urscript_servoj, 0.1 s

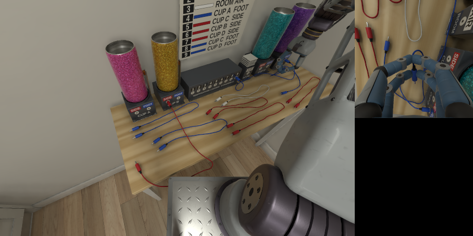R joints 31 49 66 4 71 -72, 891 -341 86, -5 11 -99, 78 63 3, 0, tips 19 -8 144, 18 3 144, -18 11 145, -18 -10 146. Torso joints 353. Base. Head 0 55. Camera 304 190 493, 58 0 -82, 0 -100 0
servoj([0.5479, 0.8605, 1.1481, 0.0692, 1.2314, -1.2516])
rq_move(255)
set_thumb([0.019, -0.008, 0.144])
set_index([0.018, 0.003, 0.144])
set_middle([-0.018, 0.011, 0.145])
set_ring([-0.018, -0.010, 0.146])
set_torso([0.353])
set_base([0.000, 0.000, 0.0000])
set_head([0.0004, 0.9568])

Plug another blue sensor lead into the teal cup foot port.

servoj([0.5563, 0.9061, 1.0789, 0.0778, 1.2744, -1.7269])
set_thumb([0.018, 0.007, 0.137])
set_index([0.018, -0.018, 0.131])
set_middle([-0.018, -0.015, 0.131])
set_ring([-0.018, 0.017, 0.131])
set_base([0.000, 0.000, 0.0004])
